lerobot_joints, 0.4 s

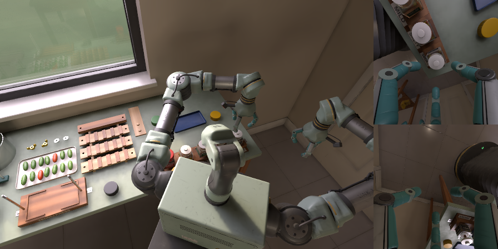R joints 117 56 -110 107 -109 107 76, 456 -318 138, -1 1 -100, -47 88 1, 66, tips 0 -41 143, 35 21 143, -36 20 143. L joints 104 9 -88 88 -114 115 86, 474 -28 162, -2 0 -100, 72 70 -1, 70, tips 0 43 146, 37 -21 145, -37 -21 146. Torso joints 259. Base. Camera -227 4 929, 62 20 -76, 32 -95 1
{"right_j1.pos": 117.3, "right_j2.pos": 56.4, "right_j3.pos": -110.4, "right_j4.pos": 107.4, "right_j5.pos": -108.8, "right_j6.pos": 106.8, "right_j7.pos": 76.2, "right_grip.pos": 46, "right_thumb_x.pos": 0.0, "right_thumb_y.pos": -41.0, "right_thumb_z.pos": 143.3, "right_index_x.pos": 35.4, "right_index_y.pos": 20.7, "right_index_z.pos": 143.0, "right_middle_x.pos": -35.6, "right_middle_y.pos": 20.4, "right_middle_z.pos": 143.3, "left_j1.pos": 104.0, "left_j2.pos": 8.6, "left_j3.pos": -88.4, "left_j4.pos": 87.6, "left_j5.pos": -113.9, "left_j6.pos": 115.3, "left_j7.pos": 85.7, "left_grip.pos": 49, "left_thumb_x.pos": 0.0, "left_thumb_y.pos": 43.3, "left_thumb_z.pos": 146.0, "left_index_x.pos": 36.5, "left_index_y.pos": -21.1, "left_index_z.pos": 144.9, "left_middle_x.pos": -37.4, "left_middle_y.pos": -21.4, "left_middle_z.pos": 145.7, "t1.pos": 259.0, "forward.pos": 0.0, "left.pos": 0.0, "turn_left.pos": 0.0}

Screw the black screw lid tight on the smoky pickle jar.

{"right_j1.pos": 117.2, "right_j2.pos": 56.4, "right_j3.pos": -110.5, "right_j4.pos": 107.4, "right_j5.pos": -108.8, "right_j6.pos": 106.7, "right_j7.pos": 76.2, "right_grip.pos": 47, "right_thumb_x.pos": 0.0, "right_thumb_y.pos": -40.3, "right_thumb_z.pos": 143.2, "right_index_x.pos": 35.5, "right_index_y.pos": 20.9, "right_index_z.pos": 143.1, "right_middle_x.pos": -35.6, "right_middle_y.pos": 20.3, "right_middle_z.pos": 143.3, "left_j1.pos": 104.0, "left_j2.pos": 8.6, "left_j3.pos": -88.4, "left_j4.pos": 87.6, "left_j5.pos": -113.9, "left_j6.pos": 115.3, "left_j7.pos": 85.6, "left_grip.pos": 49, "left_thumb_x.pos": 0.0, "left_thumb_y.pos": 43.3, "left_thumb_z.pos": 146.1, "left_index_x.pos": 36.4, "left_index_y.pos": -21.0, "left_index_z.pos": 145.3, "left_middle_x.pos": -36.6, "left_middle_y.pos": -20.8, "left_middle_z.pos": 145.3, "t1.pos": 259.0, "forward.pos": -0.1, "left.pos": -3.1, "turn_left.pos": 2.0}
